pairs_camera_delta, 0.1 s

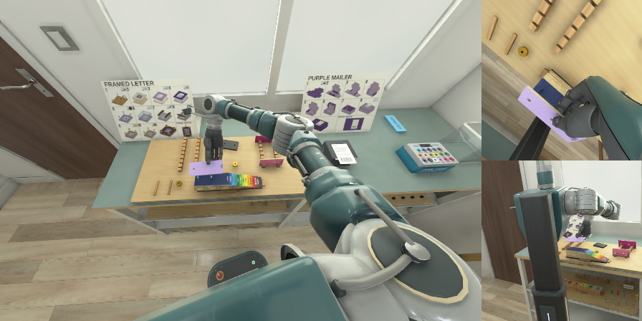R -129 6 644, 1 95 -31, -17 31 94, 0, tips 15 41 125, 21 56 125, 4 54 125, -12 50 122, -28 52 109. Base. Head -18 56. Camera 1466, 0 -56 -83

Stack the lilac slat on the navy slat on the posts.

position x=+10 y=+16 z=-2 rotation rx=-6.8 ry=-0.1 rz=+0.0 thumb thumb_x=+0 thumb_y=+16 thumb_z=-7 index index_x=+0 index_y=-10 index_z=-4 middle middle_x=+0 middle_y=-2 middle_z=-1 ring ring_x=+0 ring_y=-2 ring_z=-1 little little_x=+0 little_y=+1 little_z=+0 | base forward=+0 left=+0 turn_left=+0.0
